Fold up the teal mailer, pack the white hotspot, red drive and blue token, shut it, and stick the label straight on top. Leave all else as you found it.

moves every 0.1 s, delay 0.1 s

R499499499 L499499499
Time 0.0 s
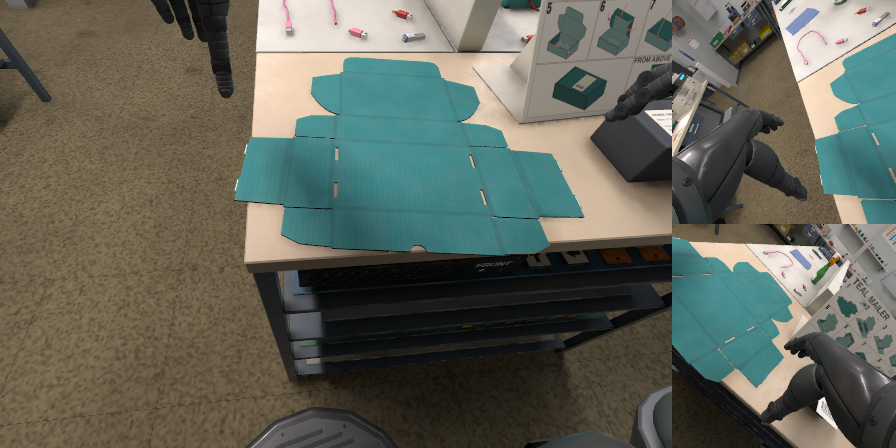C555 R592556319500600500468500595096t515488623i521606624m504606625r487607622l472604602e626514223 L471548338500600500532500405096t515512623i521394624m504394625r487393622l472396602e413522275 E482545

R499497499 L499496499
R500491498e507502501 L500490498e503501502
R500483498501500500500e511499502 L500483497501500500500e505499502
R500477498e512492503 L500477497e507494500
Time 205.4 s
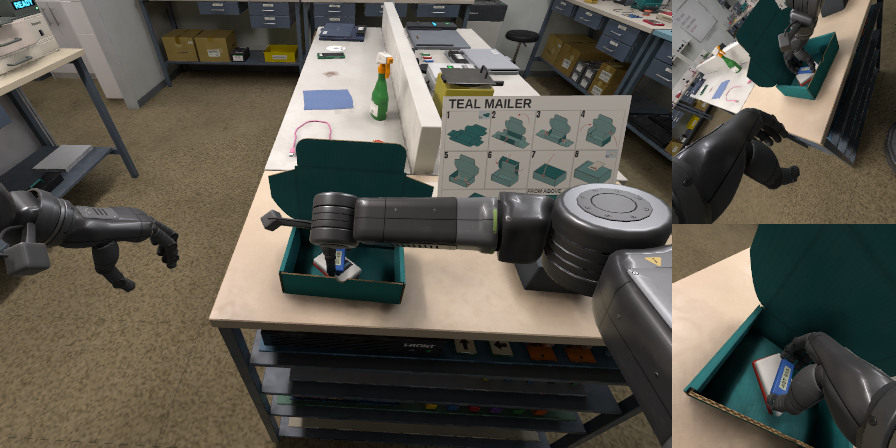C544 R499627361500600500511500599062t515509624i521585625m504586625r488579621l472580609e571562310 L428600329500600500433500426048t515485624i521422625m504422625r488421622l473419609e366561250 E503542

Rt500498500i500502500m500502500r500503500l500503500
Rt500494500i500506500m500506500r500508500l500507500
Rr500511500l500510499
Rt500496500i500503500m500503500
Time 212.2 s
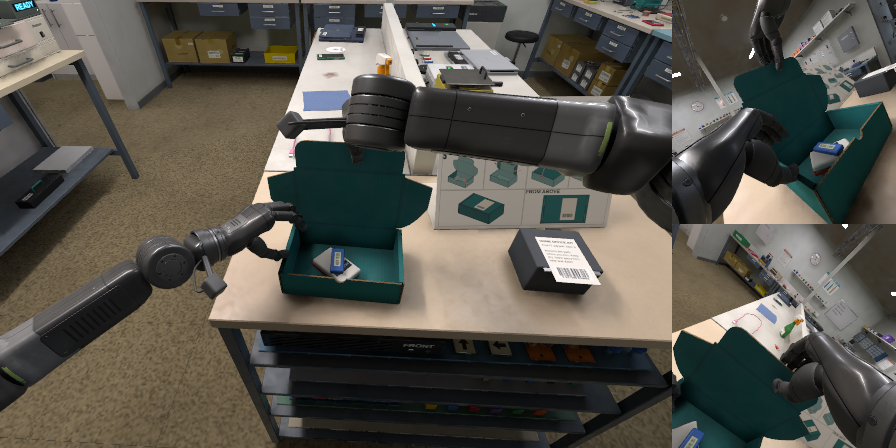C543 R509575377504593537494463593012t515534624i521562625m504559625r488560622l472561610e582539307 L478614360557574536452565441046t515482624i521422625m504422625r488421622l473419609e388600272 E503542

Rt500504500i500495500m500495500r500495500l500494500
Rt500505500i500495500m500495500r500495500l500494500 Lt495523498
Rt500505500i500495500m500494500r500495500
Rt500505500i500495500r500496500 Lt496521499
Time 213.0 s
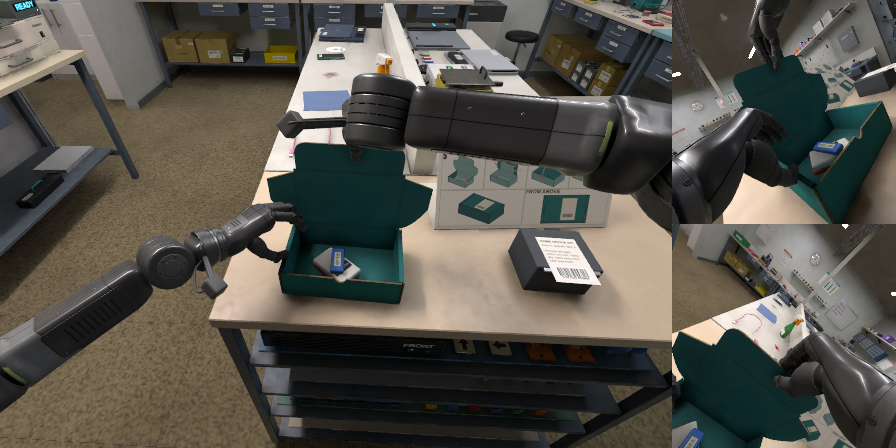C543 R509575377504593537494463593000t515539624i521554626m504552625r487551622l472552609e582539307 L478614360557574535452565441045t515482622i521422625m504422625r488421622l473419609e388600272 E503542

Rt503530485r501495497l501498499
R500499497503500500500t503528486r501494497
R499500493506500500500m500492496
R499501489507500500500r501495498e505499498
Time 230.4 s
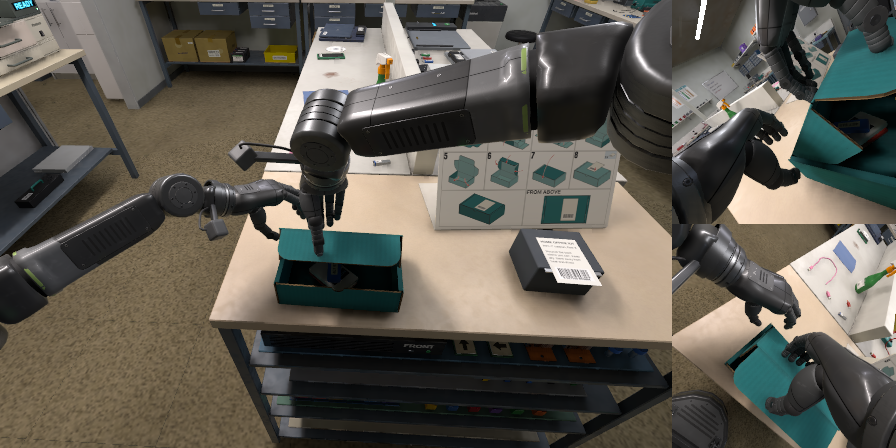C544 R492599349504597475486526596069t515505624i521588625m504588625r487589622l473587610e561519304 L476618374531594517423535447054t515488625i521419625m504419625r488418622l473416609e395581293 E503542

L504521507498502511500e515495514
Rt499503501i500501501 L502519499499501506500
R501501499501500500500e502503501 L500514494
R501506499504500501500t499504501e504506502 L500508494
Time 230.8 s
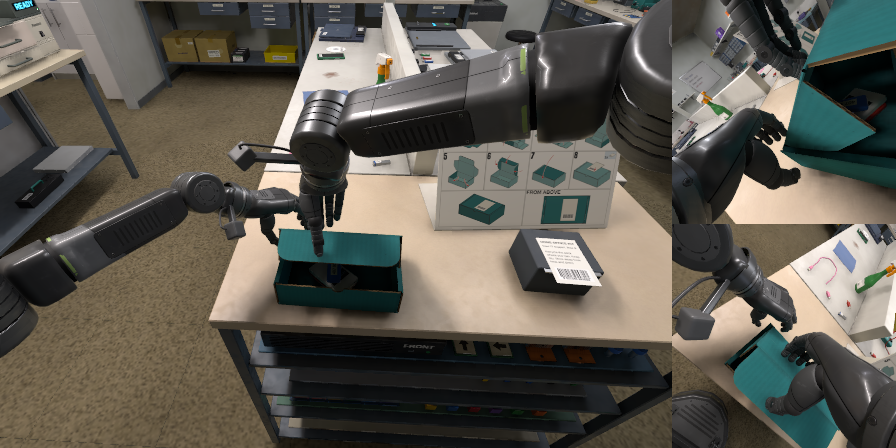C544 R492599349504597475486525596068t515505625i521588625m504588625r487589622l473587610e561520304 L476626375522597514418526448054t515488625i521419625m504419625r488418622l473416609e398581296 E503542

R502510500507500501500t500502500e505507503
R503512501511500501500t500505500i500498500m500499500r500495500l499503499e507508503
R503510503514500502500t500507500i500497500m500498500l499498499e508508503
R503509504517500502500t500508500e510512504
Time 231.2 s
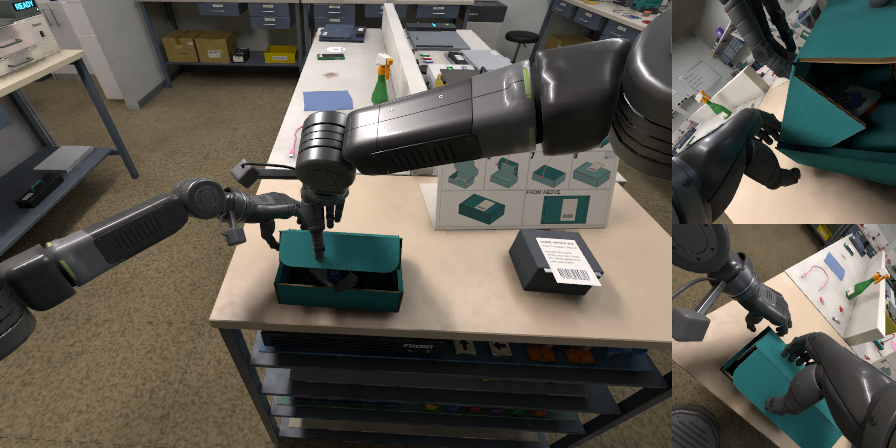C543 R492603350502599489486511598068t515504625i521586626m504587625r487585622l473587610e564522305 L476627375522597514419526448054t515488625i521419625m504419625r488418622l473416609e398581296 E503542

R503506505519500503500t500509500m500498500r500497500e510513504
R503506506519500503500i500498500m500498500r500497500l500499500e510516505
R503506504520500503500t500499500i500502500m500502500r500502500l500501500e510520506
R502509498520500503500i500503500r500506500l500504500e509528508
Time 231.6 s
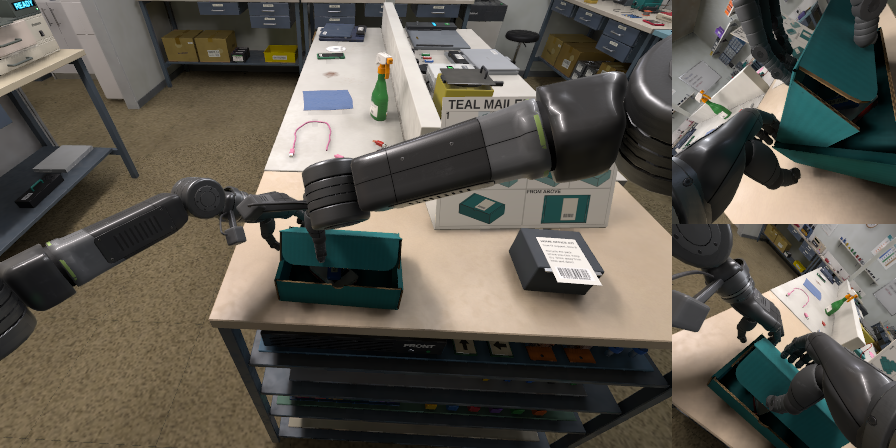C543 R493605353498599514486485598064t515506625i521585626m504586625r487582622l473584609e568528307 L476626375522597514419526448054t515488625i521418625m504419625r488418622l473416609e398581296 E503542

R502511494518500503500e506531508
R501507495511500502500 Li500501501
Rt499503500
R501500500502500500500t499504500
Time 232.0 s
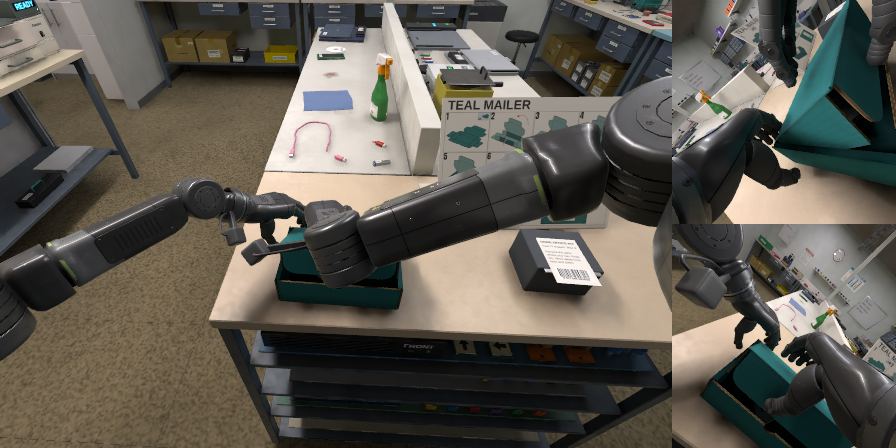C543 R492608352495595530486470594071t516502624i521588626m504588625r487588622l472588609e570535309 L476627375522597514419526448055t515488625i521418626m504419625r488418622l473416609e398581296 E503542

Rt499505500 Li501502500
Rt499506500
hold
R502504499t499507500e502511502
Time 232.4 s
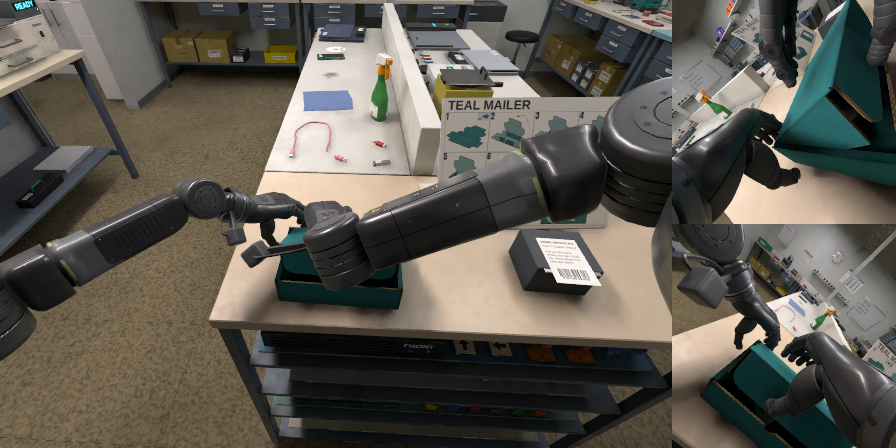C543 R492608352496595530486469594070t515503624i521588626m504588625r487588622l472588609e570536309 L476627375522597514419526448054t515488625i521418626m504419625r488418622l473416609e398581296 E503542

R501510498502499500500e506520503
R501515497t499507501e503524504
R501516497t500506501
R501510500497500500500 Li501503500
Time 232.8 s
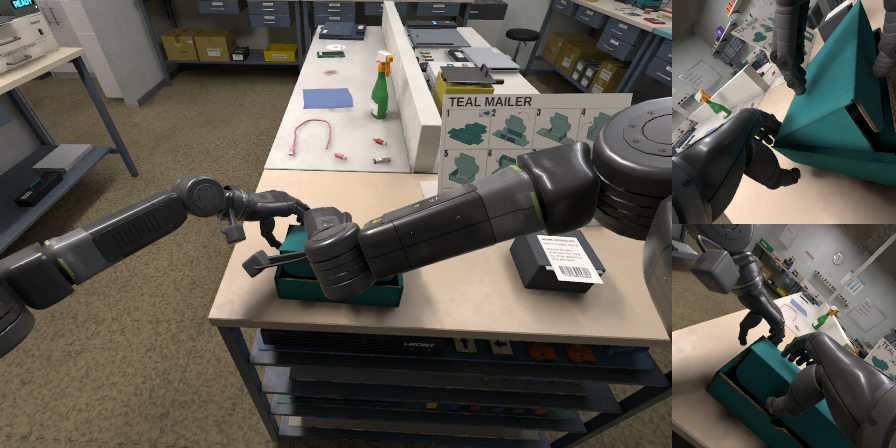C543 R492613351495595531485468594068t514505624i521588626m504588625r487588622l472588609e571543310 L476626375522597514419526448054t515488625i521418626m504419625r488418622l473416609e398581296 E503542

R501511500490500498500 Li501502499
R500506501485500498500
R500505499483500497500
R500508497482500497500e496496500
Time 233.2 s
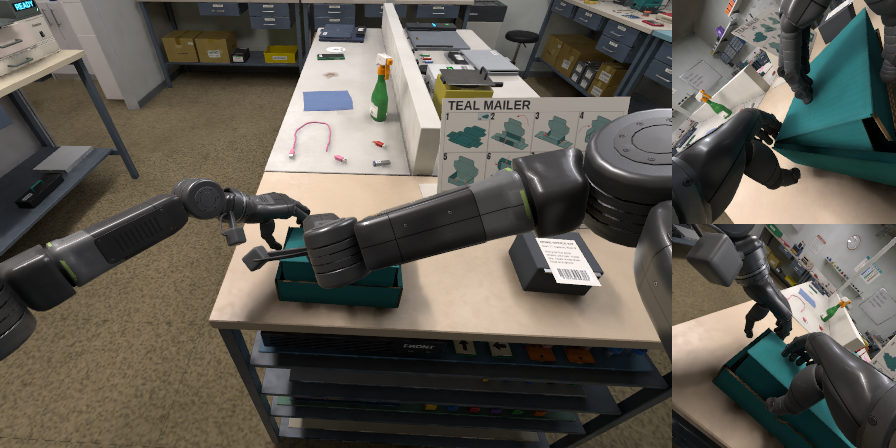C543 R492616350498599515484485598069t515505625i521589625m503589625r487588622l472588609e570543310 L476627375522597514419526447054t515488625i521419625m504419625r488418622l473416609e398581296 E503542

R500509497481500497500t500506500e494496500
R500508497481500497500m501498501
R500508497481500497500i500498500m501497501
R500505497486499498500t500498500i500498500m501497501
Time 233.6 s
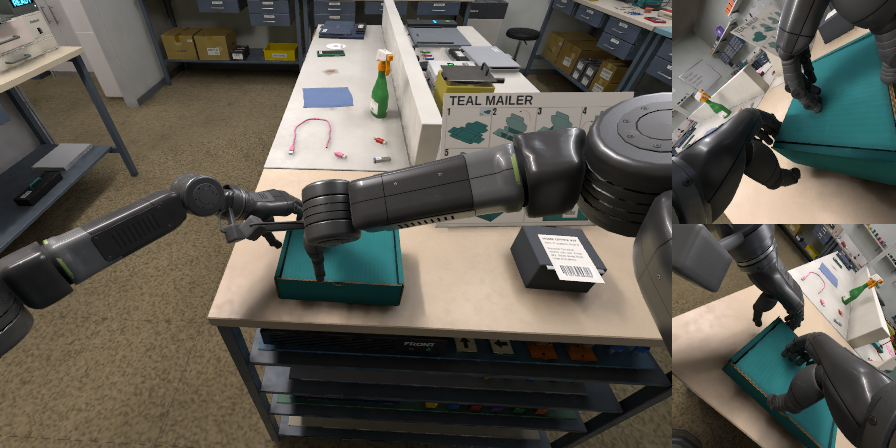C544 R492616349502600492485508599064t515510625i521590625m504590625r487588622l472588609e568540309 L476625374522597514419526448054t515488625i521419625m504419625r488418622l473416609e398580296 E503542

Rt500496500i500497500 Li501501501
Rt500495500m501497501
Rm501497501
R501508494496500500500i501497500m501497501
hold
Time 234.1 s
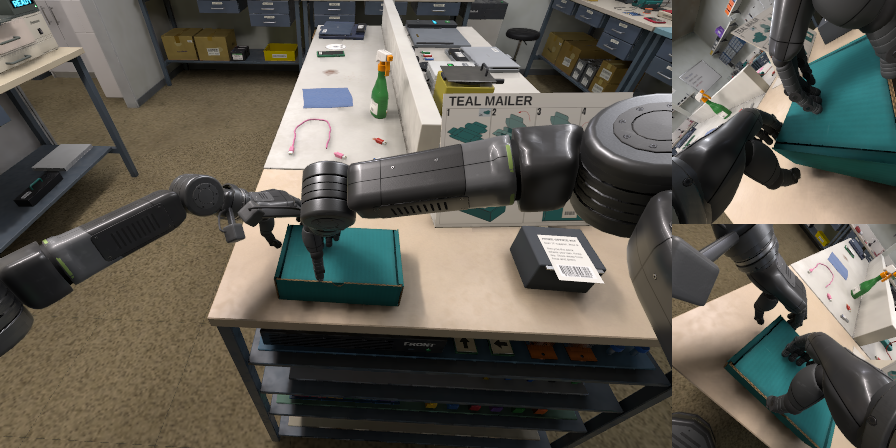C544 R491616349502599488485512598068t515506625i521589625m504589625r487588622l472588609e567540310 L476625374522597514419526448054t515488625i521419626m504419625r488418622l473416609e397581296 E503542

hold
R501491490501499500500t500503500i500494501m501495501r500497500l500496500 L498489506500499499500t500504500i500496500m500496500r500496500l500496500
R502475488505499501500t500508500i500489501m500490501r500491500l500490500 L492478511501497498500t500509500i500489500m500490500r500490500l499491499
R512465492510499502500t500511500i500487500m500488500r500489500l500488500 L481465508502496493500t500514500i500484500m500486500r500486500l499488497
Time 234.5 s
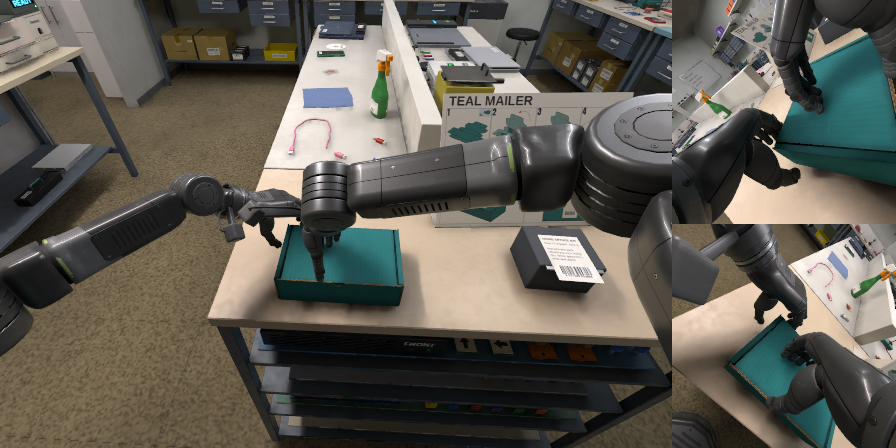C544 R491614347502599490484510598064t515507625i521585625m504586626r487587622l473586609e569537308 L475623376523596514420527447057t515489625i522418626m504417625r488416622l473414609e398579296 E503542

R524470495511500501500t500510500i500488500m500488500r500488500l500488500 L471461497503495488500
R535481498511501501500t500510500i500494500m500488500r500488500l500495500e533486488 L464461488504493486500i499495500
R541491501510501501500t500510500i500495500m500495500r500494500l500495500e536492487 L465466482504490486500
R545497503510502501500t500501500i500498500m500498500r500494500l500497500e538498486 L467472478504488486500l500498499
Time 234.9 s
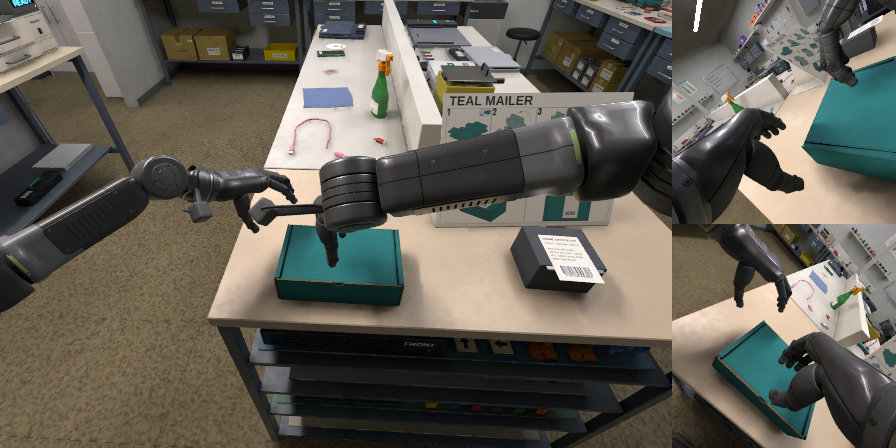C544 R501603346500600505485495599037t515519625i521572626m504571626r487572622l472573609e582531304 L464608375536591521430541442083t515502625i521404626m504405625r488404622l472405607e385577285 E503542

R545497503510502501500t501506499i500493499m500497499e538503485 L471477476504486487500
R545498503510502501500t500502500i500497500m500497500e539506483 L472480474504486488500
R542498503509501501500t501508498i500497499m500498499e536506482 L474480475503487489500
R527499501506501500500t501516496i499493498m500496499 L484487483502492493500
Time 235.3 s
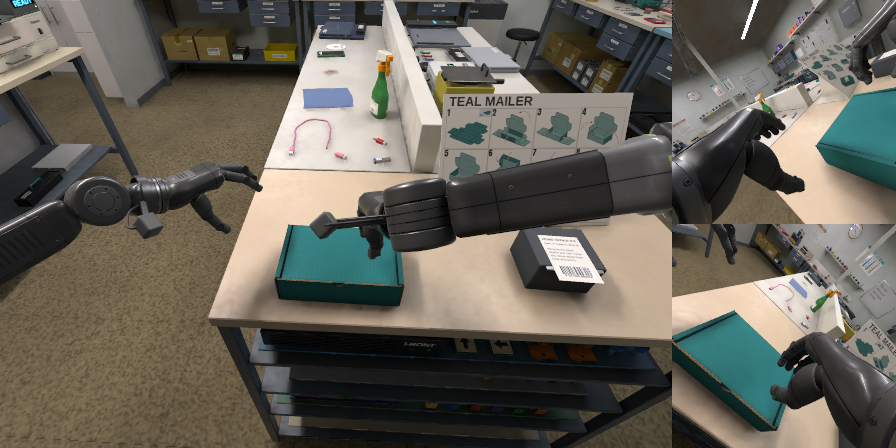C544 R519603349499598519487481597028t515525624i521567625m504568625r487568622l472571609e598533298 L451598366546582534451556433083t515502625i521404626m504405625r488404622l473405607e373572267 E503542

Rt500501500i500501500m499500500
R501500500m500500501 L501500499500500499500
Rt499492502m500502501
hold
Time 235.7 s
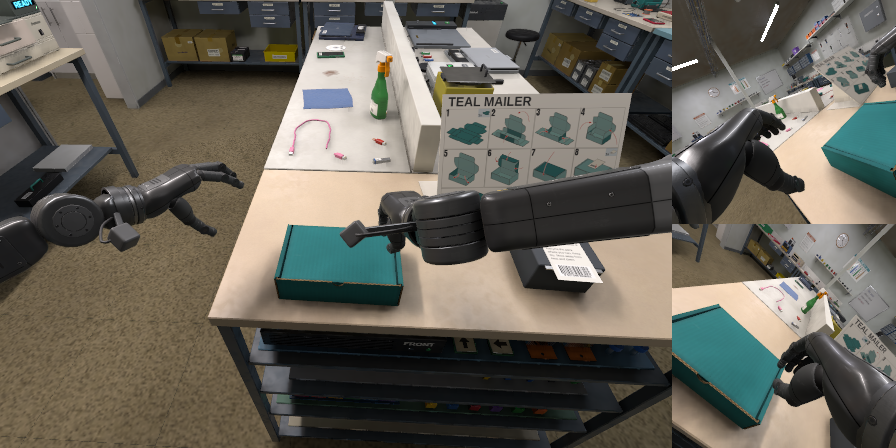C544 R524603350499597523488477597024t515528624i521567625m504567625r487568622l472570609e600534297 L449596363548579538457559432083t515502625i521404626m504405625r488404622l473405607e371571265 E503542

hold
hold
hold
R502499498 L502499499
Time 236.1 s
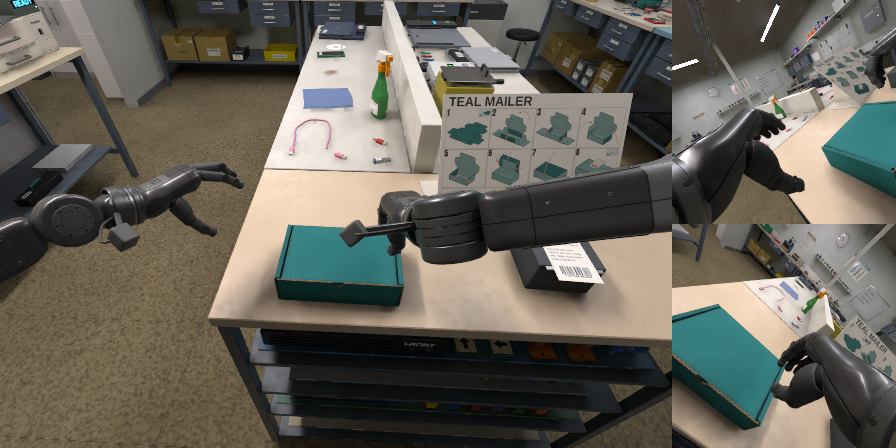C544 R524603350499597523488477597027t515526624i521568625m504568626r487568622l472570609e600534297 L449596363548579538457559432083t515502625i521404626m504405625r488404622l473405607e371571265 E503542

hold
hold
R502499499
hold
hold
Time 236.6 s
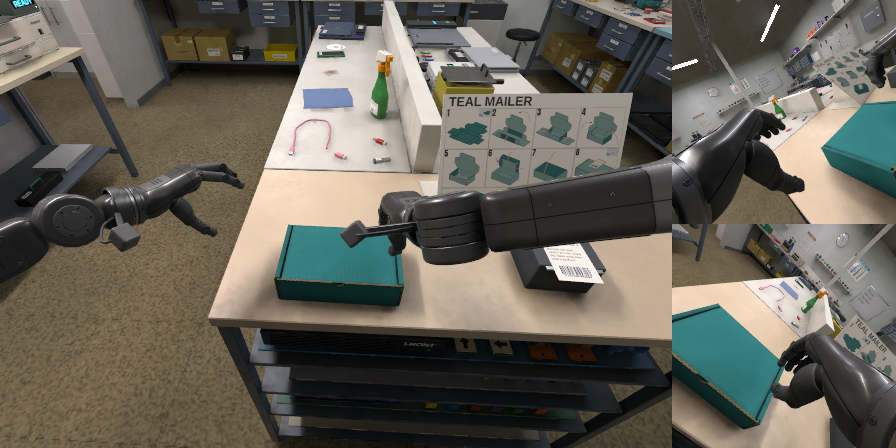C544 R524603350499597523488477597027t515526624i521568625m504568626r487568622l472570609e600534296 L449596363548579538457559432083t515502625i521404626m504405625r488404622l473405607e371571265 E503542

B496500497
B483501488
B468503476
B457505468
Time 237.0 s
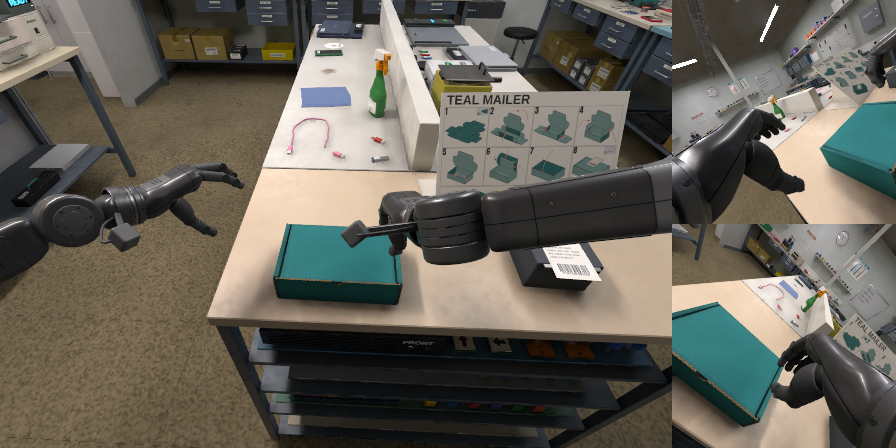C544 R524604348499598522488478597027t515526624i521568625m504568626r487568622l472570609e601533290 L449597362548579537457558431083t515502625i521404626m504405625r488404622l473405607e371571261 E503542

B457505468
B465503475
L501502504 B482501487
hold
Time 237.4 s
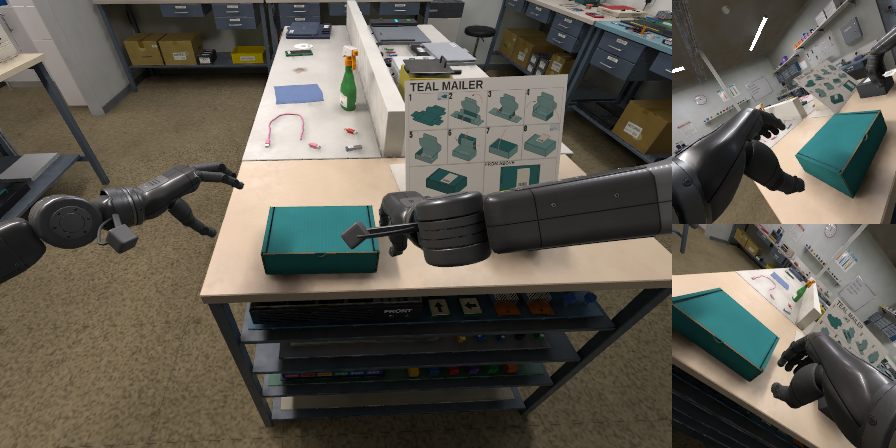C543 R524602350499597524488476596027t515526624i521568625m504568626r487568622l472570609e601534299 L449595364548579538457560432083t515502625i521404626m504405625r488404622l473405607e372571268 E503542

hold
hold
hold
hold
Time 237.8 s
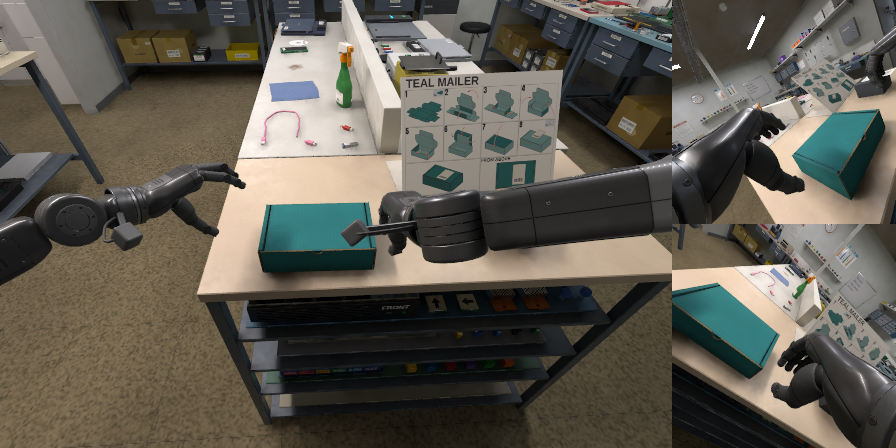C544 R524604349499598522488478597027t515526624i521568625m504568626r487568622l472570609e600534295 L449597363548579537457558431083t515502625i521404626m504405625r488404622l473405607e371571263 E503542

hold
hold
hold
hold
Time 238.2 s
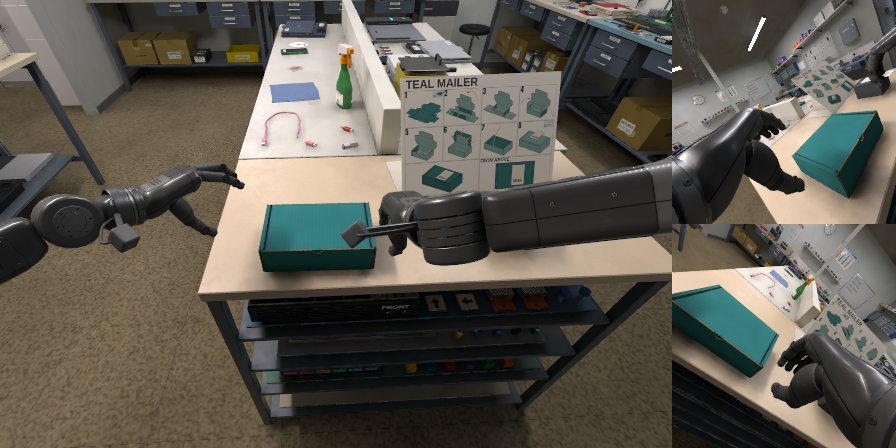C544 R524603350499597523488477597027t515526624i521568625m504568626r487568622l472570609e600534297 L449596363548579538457559432083t515502625i521404626m504405625r488404622l473405607e371571266 E503542

hold
E494500
E473500
E442500
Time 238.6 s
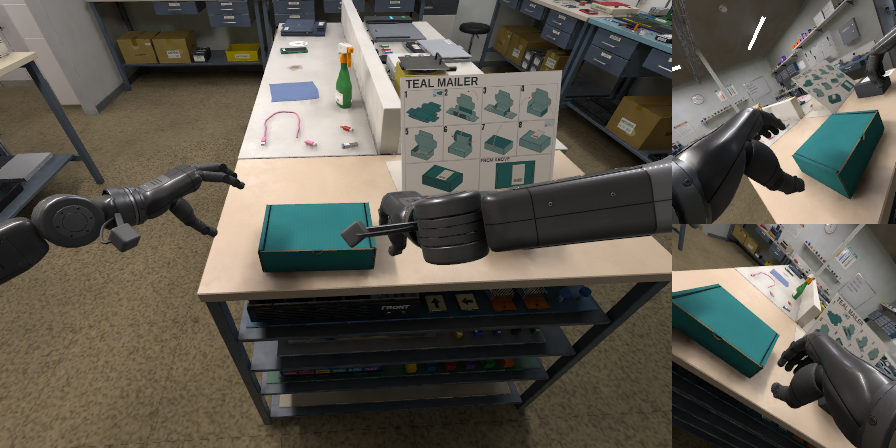C544 R523603350499597523487477596027t515526624i521568625m504568626r487568622l472570609e600534297 L448596363548579538458559431083t515502625i521404626m504405625r488404622l473405607e371571263 E502542

E413500
E399500
E407500
E435500
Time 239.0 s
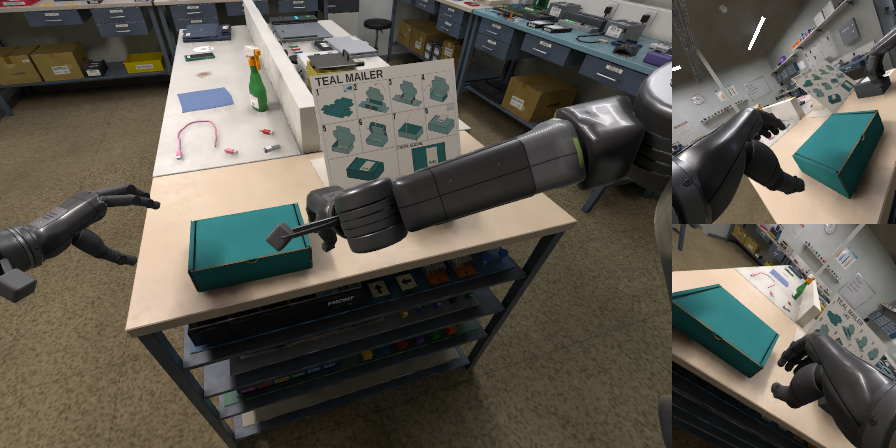C544 R481603350491597521455477586027t515526624i521568625m504568626r487568622l472570609e571534326 L406596337532579552483559421083t515502625i521404626m504405625r488404622l473405607e367571218 E483542

hold
hold
hold
hold
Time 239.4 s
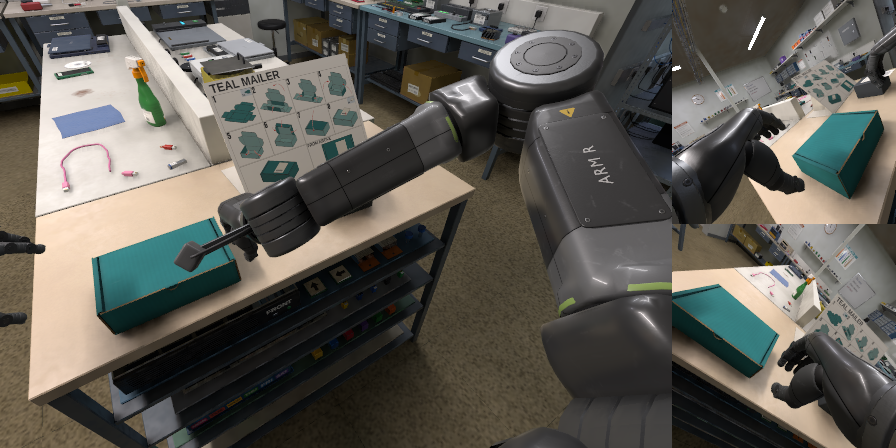C543 R461603345488597519441477578027t515526624i521568625m504568626r487568622l472570609e553534337 L389596319523579557497559419083t515502625i521404626m504405625r488404622l473405607e371571196 E473542

hold
hold
R519498512504501503500
R536497524508501506500
R547498532510502508500e556514493
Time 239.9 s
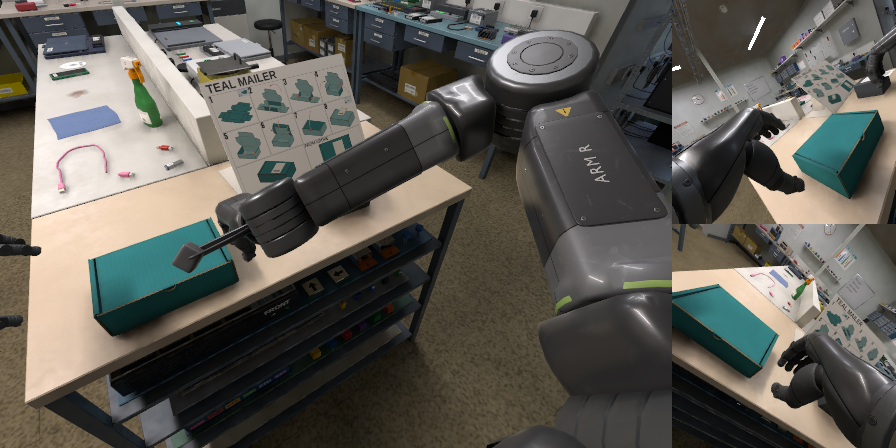C543 R465603348486596523442473577027t515526624i521568625m504568626r487568622l472570609e562536337 L389597319523579557497559419083t515502625i521404626m504405625r488404622l473405607e371571195 E473542

R546498532510502507500e552513489
R544497531510502507500e552517486
R543497531510502507500e551520483
R544497531510502508500e551519478
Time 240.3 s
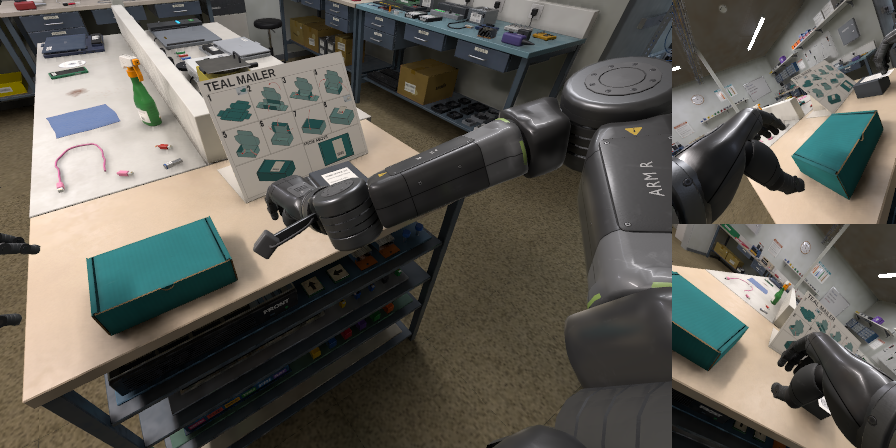C544 R482601361477590536447457574027t515526624i521568625m504568626r487568622l472570609e583543331 L389596319523579557497559419083t515502625i521404626m504405625r488404622l473405607e370570195 E473542

R545500531510502507500e547519476
R544499531510502507500e542520475
R543494532511502507500e537515475
R544500531510502507500e532517475 Le500500500
